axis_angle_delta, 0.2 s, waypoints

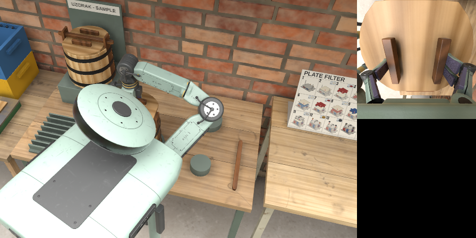R 451 228 300, 0 0 -100, 94 34 0, 112. Base. Camera -328 -484 1423, 56 34 -75, 55 -84 3

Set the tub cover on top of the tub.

position: 0.0 0.0 -0.9; gripper: 10.2
base: 0.0 0.0 0.0
